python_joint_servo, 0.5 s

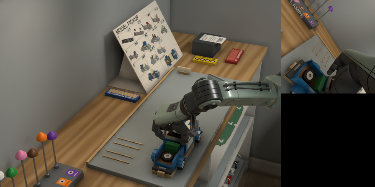R joints -63 13 92 -40 -94 40, 418 377 107, 5 -34 -94, 99 17 -1, 33, tips 20 20 148, 20 92 150, 8 53 89, -13 48 80. Torso joints 771. Camera -189 1365 937, 51 -70 -50, -81 -59 -2
arm.servo_j([-1.108, 0.220, 1.614, -0.702, -1.638, 0.695])
arm.gripper.move(0.033)
arm.move_thumb(0.020, 0.020, 0.148)
arm.move_index(0.020, 0.092, 0.150)
arm.move_middle(0.008, 0.053, 0.089)
arm.move_ring(-0.013, 0.048, 0.080)
torso.move(0.771)

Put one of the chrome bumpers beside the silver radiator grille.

arm.servo_j([-1.107, 0.232, 1.676, -0.708, -1.697, 0.648])
arm.gripper.move(0.035)
arm.move_thumb(0.020, 0.017, 0.148)
arm.move_index(0.020, 0.095, 0.150)
arm.move_ring(-0.013, 0.049, 0.079)
